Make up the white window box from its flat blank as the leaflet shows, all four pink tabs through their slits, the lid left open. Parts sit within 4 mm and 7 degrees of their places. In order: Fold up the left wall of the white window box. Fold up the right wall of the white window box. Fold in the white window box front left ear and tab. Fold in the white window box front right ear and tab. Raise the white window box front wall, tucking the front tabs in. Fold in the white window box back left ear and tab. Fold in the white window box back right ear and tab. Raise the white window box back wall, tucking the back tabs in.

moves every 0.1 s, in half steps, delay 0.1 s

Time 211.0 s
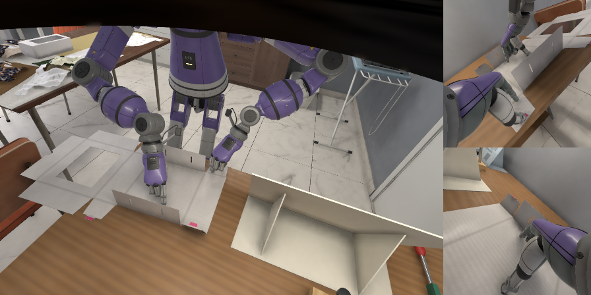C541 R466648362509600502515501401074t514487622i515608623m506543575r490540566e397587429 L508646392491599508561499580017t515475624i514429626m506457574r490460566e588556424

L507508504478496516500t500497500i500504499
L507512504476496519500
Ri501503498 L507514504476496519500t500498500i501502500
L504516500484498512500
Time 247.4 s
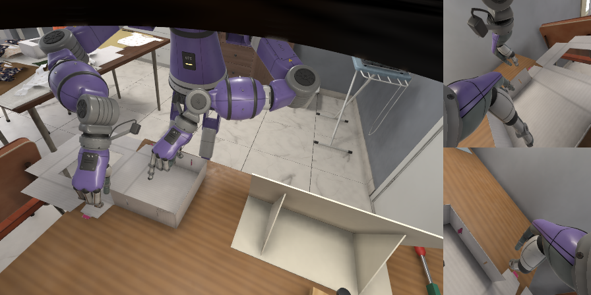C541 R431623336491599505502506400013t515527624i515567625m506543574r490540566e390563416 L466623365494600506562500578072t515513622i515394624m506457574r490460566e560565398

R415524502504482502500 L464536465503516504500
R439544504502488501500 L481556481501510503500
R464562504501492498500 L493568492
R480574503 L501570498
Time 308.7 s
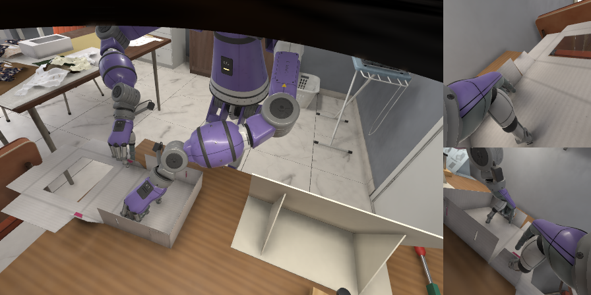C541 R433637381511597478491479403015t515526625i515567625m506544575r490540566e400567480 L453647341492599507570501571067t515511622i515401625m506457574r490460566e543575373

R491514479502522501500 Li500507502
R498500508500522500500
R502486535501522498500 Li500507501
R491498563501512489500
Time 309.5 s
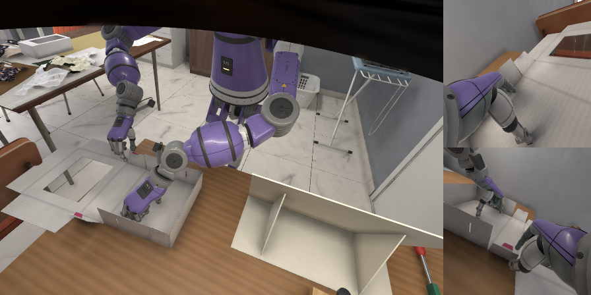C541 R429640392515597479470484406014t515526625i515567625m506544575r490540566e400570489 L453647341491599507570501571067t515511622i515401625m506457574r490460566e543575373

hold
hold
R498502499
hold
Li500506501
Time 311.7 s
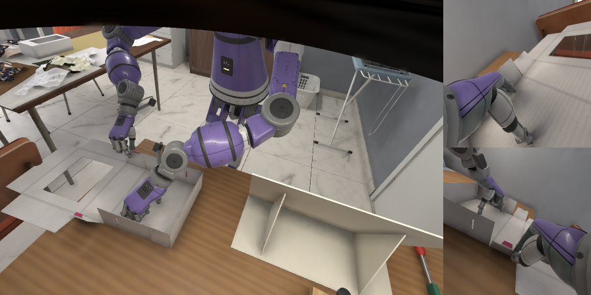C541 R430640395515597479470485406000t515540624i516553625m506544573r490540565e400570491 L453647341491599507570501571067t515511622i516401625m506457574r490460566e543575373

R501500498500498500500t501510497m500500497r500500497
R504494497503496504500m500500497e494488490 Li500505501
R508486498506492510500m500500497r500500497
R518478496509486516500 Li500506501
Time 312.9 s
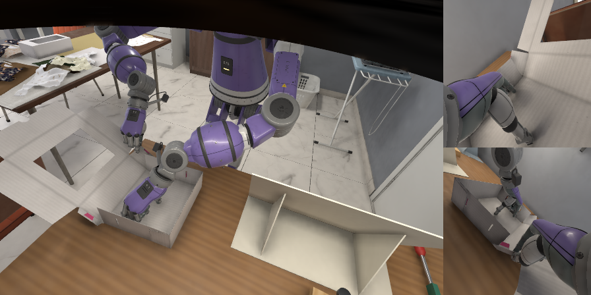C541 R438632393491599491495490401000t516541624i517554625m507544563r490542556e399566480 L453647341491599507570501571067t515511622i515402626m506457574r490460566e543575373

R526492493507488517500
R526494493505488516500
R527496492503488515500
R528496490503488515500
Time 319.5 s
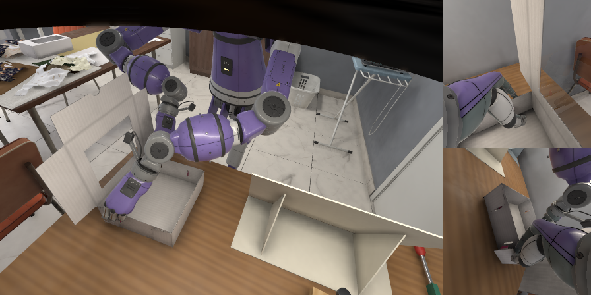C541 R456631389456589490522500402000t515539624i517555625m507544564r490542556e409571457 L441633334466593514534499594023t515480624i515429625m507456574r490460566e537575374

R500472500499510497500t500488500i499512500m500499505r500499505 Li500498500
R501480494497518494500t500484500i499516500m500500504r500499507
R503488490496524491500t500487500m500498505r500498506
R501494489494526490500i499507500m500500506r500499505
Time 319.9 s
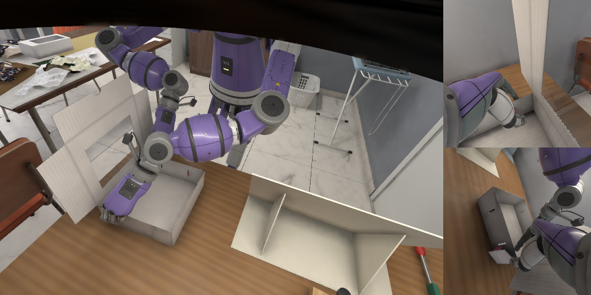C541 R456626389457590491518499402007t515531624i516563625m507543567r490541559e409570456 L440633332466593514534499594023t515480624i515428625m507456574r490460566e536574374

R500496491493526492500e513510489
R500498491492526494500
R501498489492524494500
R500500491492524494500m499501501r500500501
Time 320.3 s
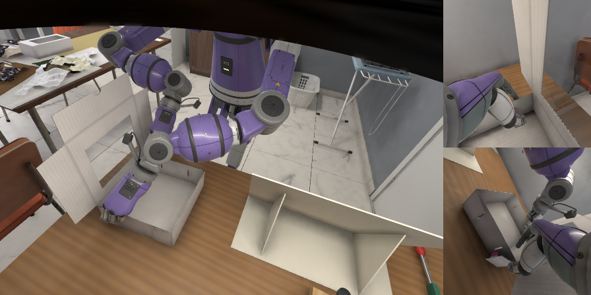C541 R456625387462592495500494400022t515521624i515573625m507543573r490540565e411572454 L441633333466593513534499594023t515480624i515427625m507456574r490460566e536575374

R500500491492524494500
R500502491494524494500m500500501
R501508494495516497500
R501518498
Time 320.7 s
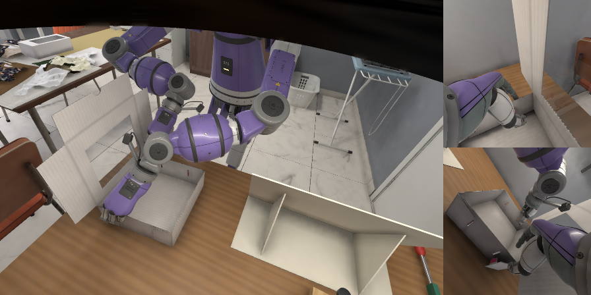C541 R456625385465594496482489402023t515520624i515573625m506544574r490540566e415576453 L441633332466593513534499594023t515480624i515427625m507456574r490460566e536575374

R499534502
R500544500e507512504 L500500500
R502534501
R500514500
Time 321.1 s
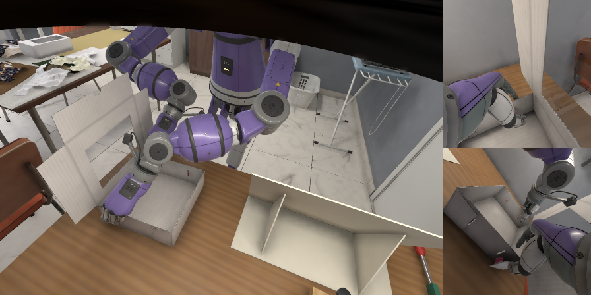C541 R456629385466594496477488404023t515520624i515573625m506543574r490540566e417579454 L441633332466593513534499594023t515480624i515427625m507456574r490460566e536575374

hold
R500500500
hold
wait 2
R502498501
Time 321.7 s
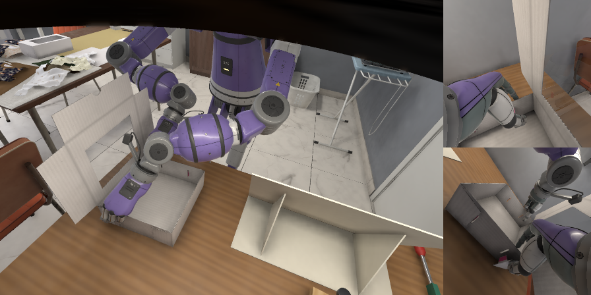C541 R456632384466594496477488403023t515520624i515573625m506543574r490540566e417579454 L441633332466593513534499594023t515480624i515427625m507456574r490460566e536575374

hold
hold
hold
R499502497 L502500508
R497502494500498500500 L504500514
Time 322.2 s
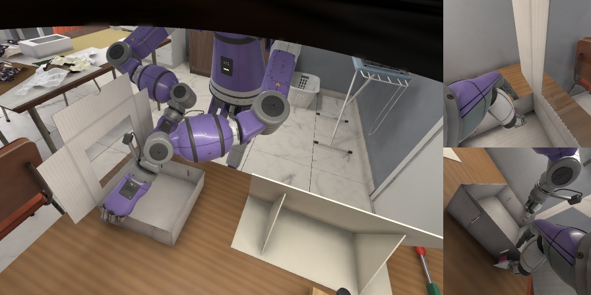C541 R457632385466594496477488403023t515520624i515573625m506543574r490540566e417579453 L441633332466593513534499594023t515480624i515427625m507456574r490460566e536575374

R497502489 L505500512
R497500485
R499500486
R498500487
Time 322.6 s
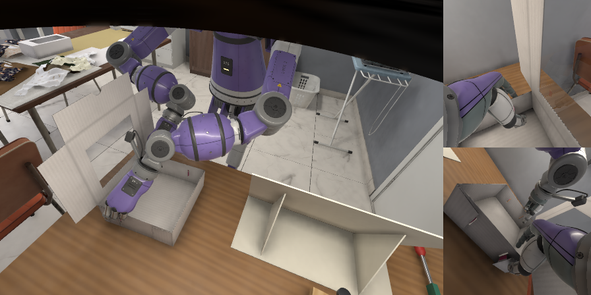C541 R456632382466594496478488403023t515520624i515573625m506543574r490540566e417579453 L441633334466593513534499594024t515480624i515427625m507456574r490460566e537575374

R498500490
R498500492
R499500493
R499500493
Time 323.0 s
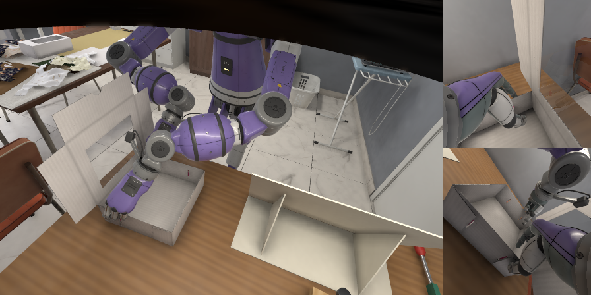C541 R456632380466594496478488403023t515520624i515573625m506543574r490540566e418579452 L441633334466593513534499594024t515480624i515427625m507456574r490460566e537575374

R499500493
R498500495
hold
hold
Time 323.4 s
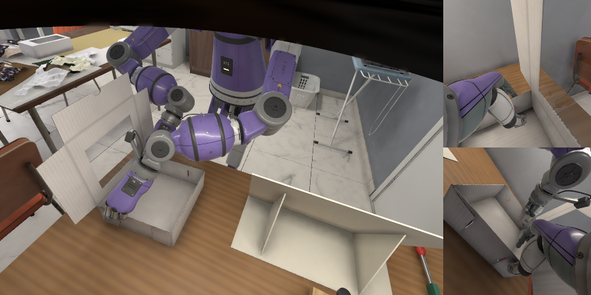C541 R456632379466594496478488403024t515519624i515573625m506543574r490540566e418579451 L441633334466593513534499594024t515480624i515426625m507456574r490460566e537575374

hold
R509484509t500495500i500507500 L505476487501500498500t500507500i500494500
R517468518t500487500i500512500 L510452476501498498500t500512500i500487500
R524452515t500482500i500517500e498486487 L526434480t500517500i500482500
R523450503t500482500i500517500 L544440498t500518500i500483500
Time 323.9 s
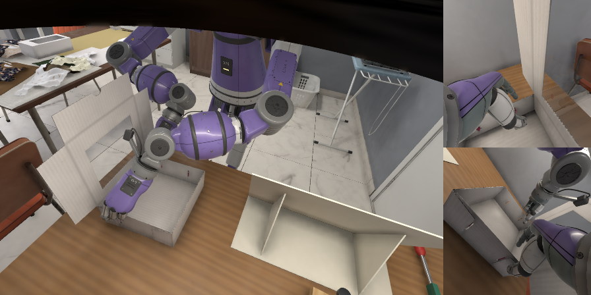C541 R457629381466594495478487403032t515514624i515579625m506543574r490540566e418578451 L442628332466593513534499594032t515485624i515420625m507456574r490460566e538573373

R526446493t500488500i500513500 L562444508t500514500i500489500e572476479
R527450492 L570454517
R528444490 L582454521
R530448491 L585454523
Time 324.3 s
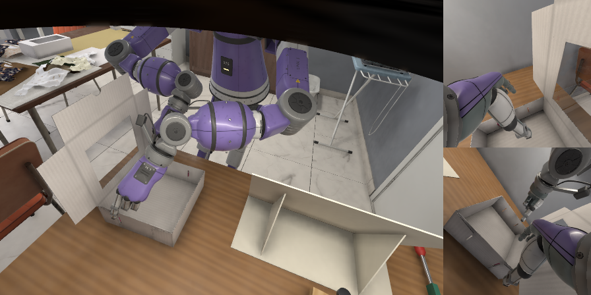C541 R462619380466594495478487403059t515496624i515597625m506543574r490540566e419575446 L453617333466593513533499594060t515504624i515402625m507456575r490460566e552569369

R530450491 L579456522
R524456493e516484470 L568464518
R514474496e508486481 L539482512
hold
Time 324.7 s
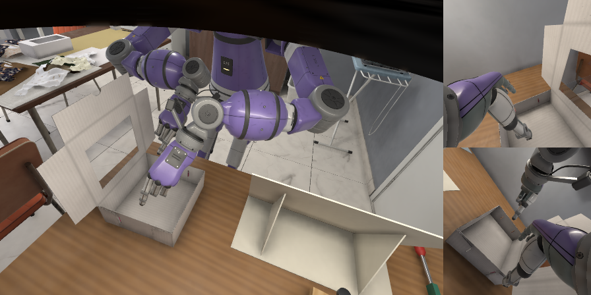C541 R468609379466594496478488403060t515496624i515598625m506543574r490540566e423573440 L469608337466593513533499594061t515505624i515402625m507456575r490460566e568565369

hold
hold
hold
hold
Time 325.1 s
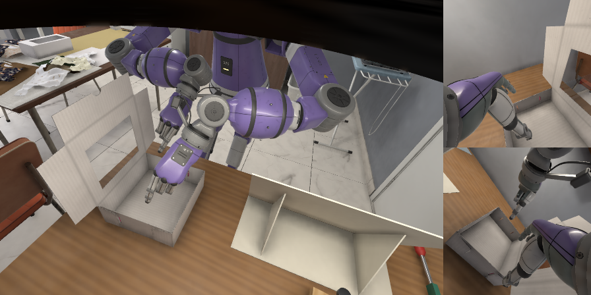C541 R469607378466594496478488403060t515496624i515598625m506543574r490540566e423572439 L471608338466593514533498594061t515505624i515402625m507456575r490460566e570564369

L500498500
hold
L501498498
hold
hold
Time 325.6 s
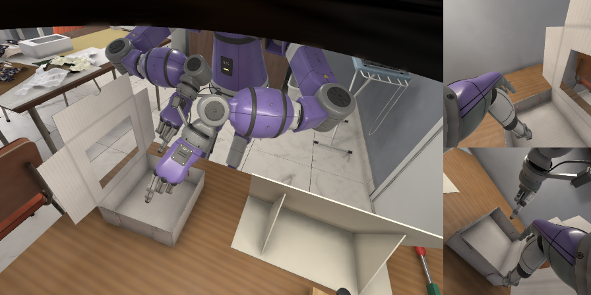C541 R468607378466594496478488403060t515496624i515598625m506543574r490540566e423572439 L471607338466593514533498594061t515505624i515402625m507456575r490460566e570564369

hold
hold
hold
hold
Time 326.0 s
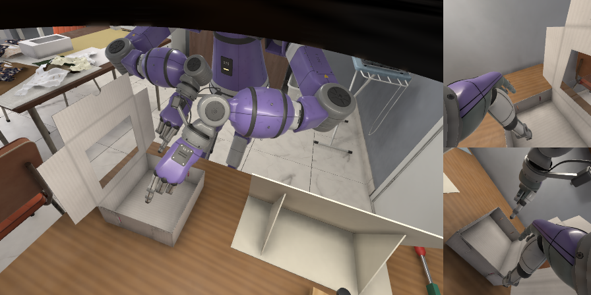C541 R468607378466594496478488403060t515496624i515598625m506543574r490540566e423572439 L471607337466593514533498594061t515505624i515402625m507456575r490460566e570564369

hold
hold
hold
hold
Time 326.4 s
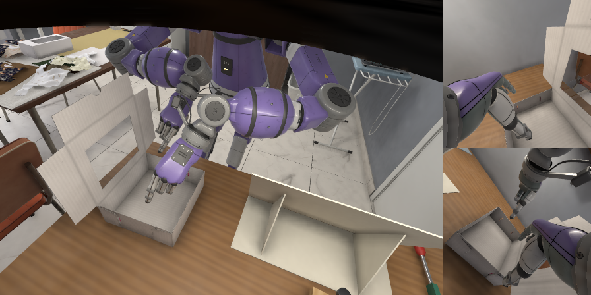C541 R468607378466594496478488403060t515496624i515598625m506543574r490540566e423572439 L471607337466593514533498594061t515505624i515402625m507456575r490460566e570564369

done
